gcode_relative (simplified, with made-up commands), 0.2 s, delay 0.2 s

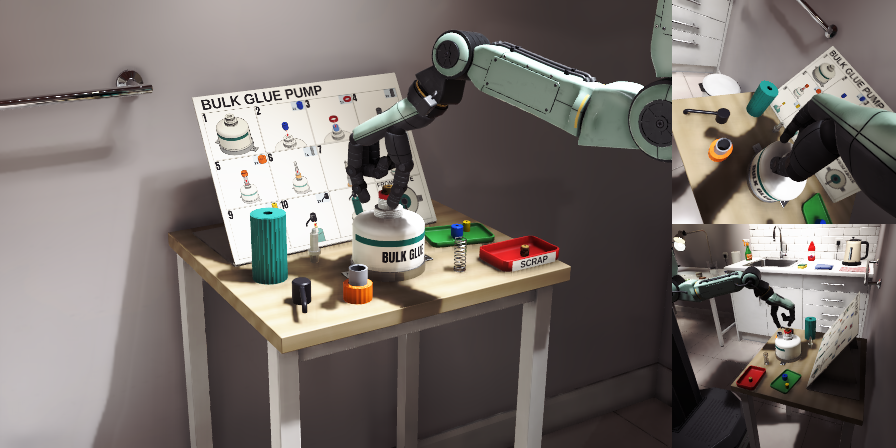R 521 152 144, 1 1 -100, 88 47 2, 17, tips 20 31 149, 20 81 150, 8 53 89, -14 49 80. Camera -647 963 607, 80 -50 -34, -53 -85 -1

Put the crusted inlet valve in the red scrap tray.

G91 G1 X5.5 Y-7.8 Z5.1 A-0.1 B-0.2 C0.5 S16.6
